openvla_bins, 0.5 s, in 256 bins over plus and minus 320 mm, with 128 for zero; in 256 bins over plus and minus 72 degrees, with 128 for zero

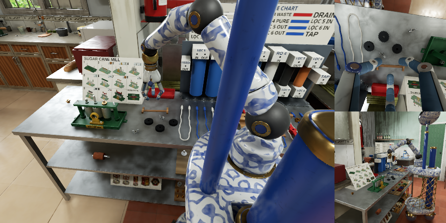R -74 -81 891, 1 81 59, -88 -28 40, 44, tips 0 -30 146, 26 15 147, -26 15 146. Base. Camera 649, 0 -80 -59

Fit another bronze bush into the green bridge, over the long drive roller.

184 126 127 128 148 142 78 128 128 128 128 128 128 128 128 128 128 128 128
